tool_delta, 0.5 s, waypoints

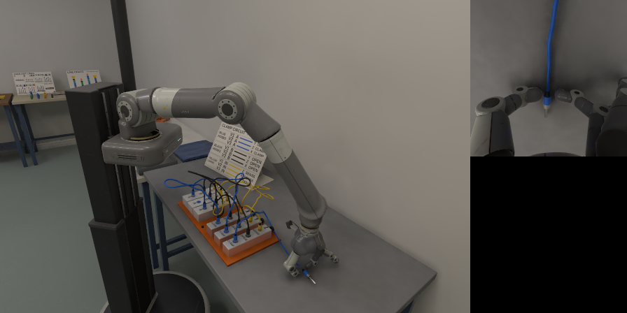R 263 750 702, 3 100 1, 89 -3 46, 21, tips 0 -23 158, 30 125 157, 0 21 160, -30 124 157. Base. Camera 1619, 1 41 91, 100 -3 0

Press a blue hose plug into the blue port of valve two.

R500500500500500500485t500507500i500500501m500491500r500500500 B500500500
